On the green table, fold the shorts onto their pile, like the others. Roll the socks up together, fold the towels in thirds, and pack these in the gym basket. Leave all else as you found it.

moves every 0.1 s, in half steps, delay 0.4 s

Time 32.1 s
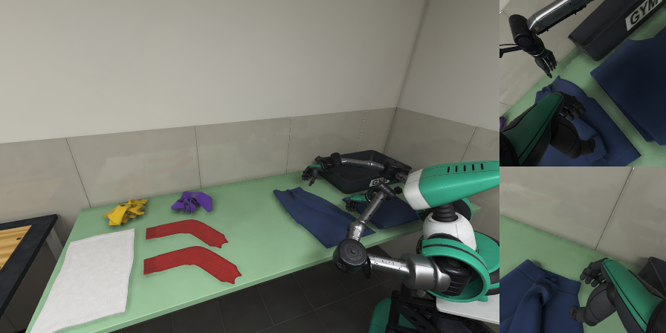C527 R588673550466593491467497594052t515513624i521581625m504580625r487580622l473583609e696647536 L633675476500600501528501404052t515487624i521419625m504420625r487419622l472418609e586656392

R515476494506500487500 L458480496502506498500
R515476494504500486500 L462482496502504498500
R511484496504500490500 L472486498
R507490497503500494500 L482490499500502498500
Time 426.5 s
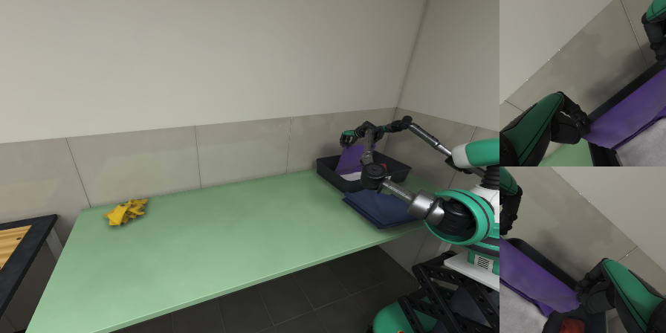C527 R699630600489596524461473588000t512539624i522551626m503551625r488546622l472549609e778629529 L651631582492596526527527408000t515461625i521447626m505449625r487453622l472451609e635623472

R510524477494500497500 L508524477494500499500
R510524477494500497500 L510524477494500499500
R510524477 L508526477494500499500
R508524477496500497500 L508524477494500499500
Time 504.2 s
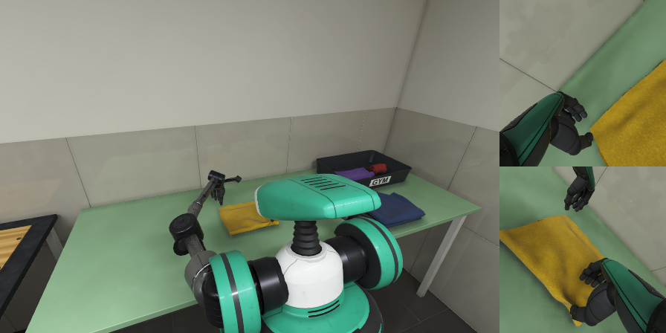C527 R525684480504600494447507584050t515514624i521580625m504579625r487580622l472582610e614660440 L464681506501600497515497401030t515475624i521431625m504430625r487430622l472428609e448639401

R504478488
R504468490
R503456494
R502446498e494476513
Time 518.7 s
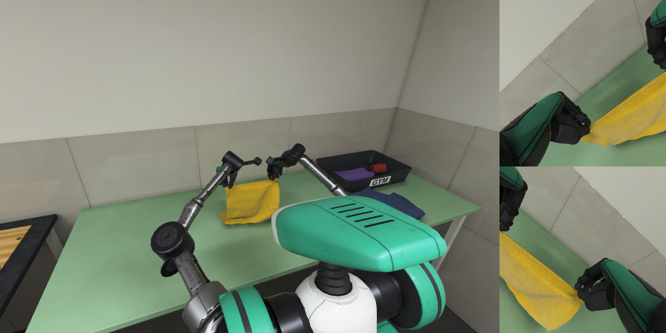C527 R530633485494599515459484590000t514547622i524555625m504556626r487549622l472551610e605637424 L481633467495599515529516406000t514461625i522449626m502451626r487453622l472451609e449621368

hold
hold
hold
hold
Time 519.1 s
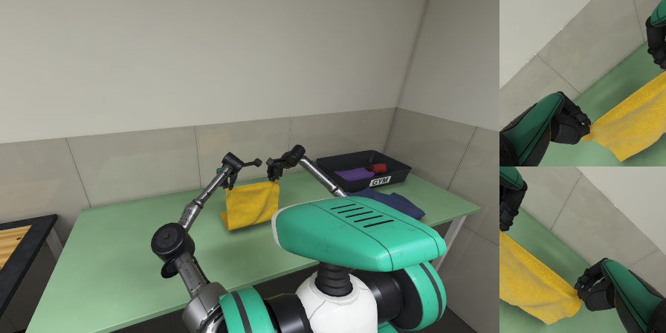C527 R529635485494599514459485590000t514547622i524555625m504556626r487549622l472551610e605637423 L481635468496599514529515405000t514461625i522449626m502451626r487453622l472451609e450621368

hold
hold
R500498498 L500498498
R503502494 L503502494
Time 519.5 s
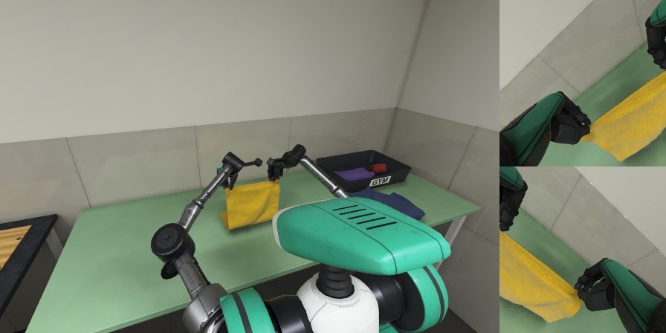C527 R530634485494599514459484590000t514547622i524555625m504556626r487549622l472551610e605637423 L481634467496599515529515405000t514461625i522449626m502451626r487453622l472451609e450621367

R506504485498500500500 L506504487498502500500
R514508472498498500500 L510508473
R519512458496498499500 L517512458496504499500
R522520451494498497500 L520520450
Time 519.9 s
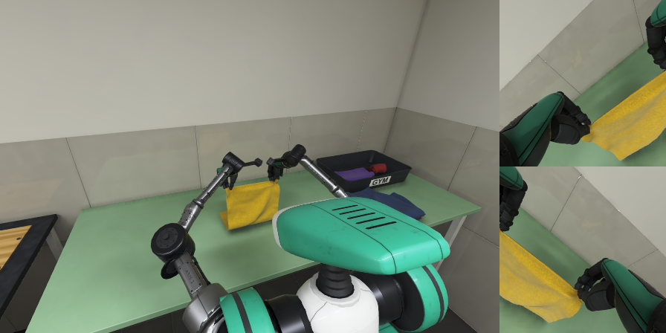C527 R530634485494599514459484590000t514547622i524555625m504556626r487549622l472551610e605637423 L481634467496599515529515405000t514461625i522449626m502451626r487453622l472451609e450621368

R522526451 L519526452494502499500
R519534454496498497500 L517532454
R519538458494498499500 L517538458494502497500
R517540458 L515542458
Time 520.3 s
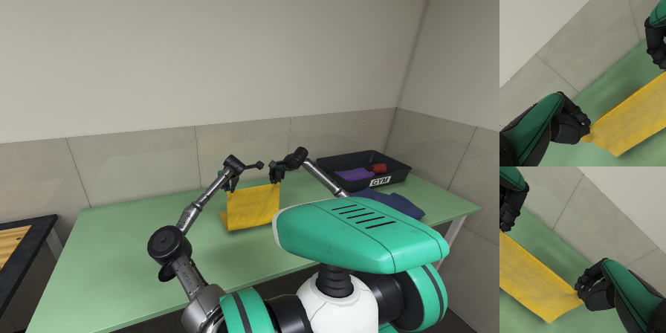C527 R532636479494599513459486590000t514547622i524555625m504556626r487549622l472551610e609639422 L483636462496599514527514405000t514461625i522449626m502451626r487453622l472451609e447622366

R517542458496500497500 L515542458494500499500e481512481
R517544458496500497500 L515542458
R516544460494500497500e530516486 L514540460496500499500
R516542460 L514542460496500497500
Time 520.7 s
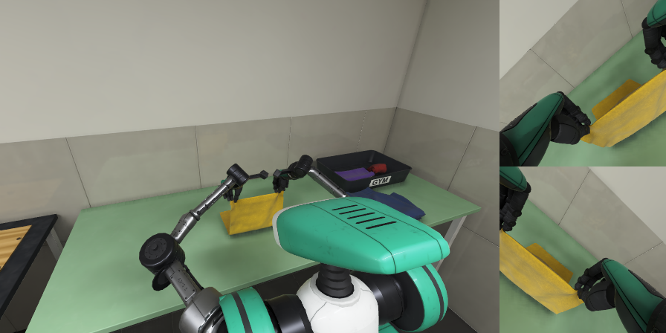C527 R535642470495599510458489590000t514547622i524555625m504556626r487549622l472551610e615644421 L487642453497599511526511404000t514461625i522449626m502451626r487453622l472451609e443626362

R516540460496500497500 L514542460494500499500
R517544458496500497500 L515544458494500499500
R516542460494500497500 L514542460
R516544460 L514542460496500499500
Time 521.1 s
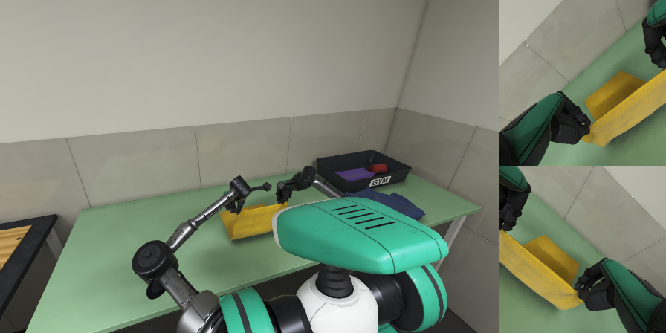C527 R539651462496600508457491590000t514547622i524555625m504556626r487549622l472551610e622649418 L490651445498600509526509404000t514461625i522449626m502451626r487453622l472451609e439629358

R516542460496500497500 L514542460496500499500
R516542460496500497500 L514544460496500499500
R516542460 L514544462496500499500
R516544460496500499500 L514544462496500499500
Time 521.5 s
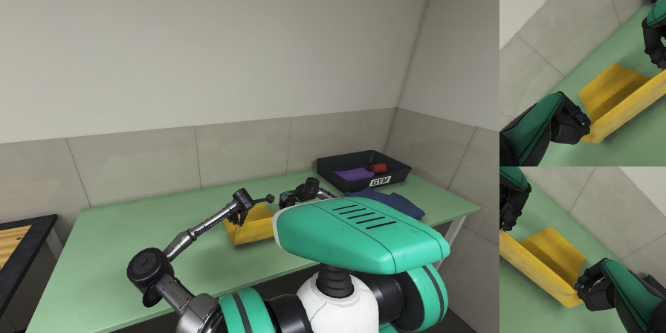C527 R542660453497600506458494590000t514547622i524555625m504556626r487549622l472551610e628653415 L493660436499600506526506404000t514461625i522449626m502451626r487453622l472451609e437632355

R516544460494500499500 L514544460496500499500
R514544462 L514542460496500499500e492512487
R514542462496500497500 L514542460496500499500e494510489
R516542460496500497500 L514542460494500499500
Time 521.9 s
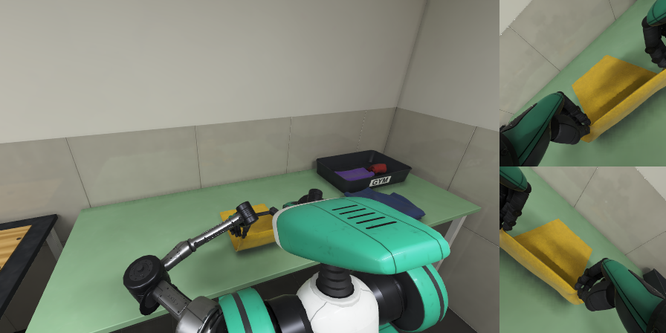C527 R545668445499600504457496590000t514547622i524555625m504556626r487549622l472551610e633656411 L496669428499600504526504404000t514461625i522449626m502451626r487453622l472451609e435636352

R517542458494500497500 L514542460492500499500
R514536464494500497500 L512536463
R510526475494500497500e514496490 L508524475496500499500
R506514487 L504514486
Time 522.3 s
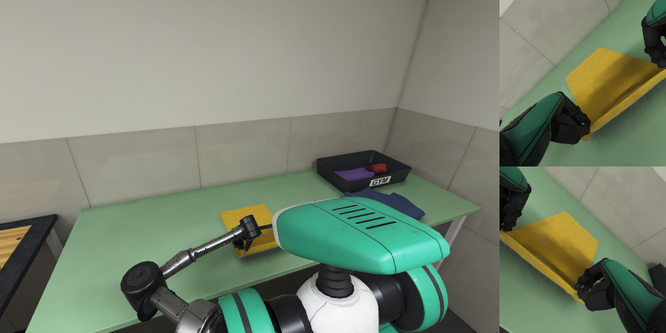C527 R548677437499600501457499590000t514547622i524555625m504556626r487549622l472551610e638659406 L499678420500600501526501404000t514461625i522449626m502451626r487453622l472451609e434639350

hold
L500502498
hold
hold
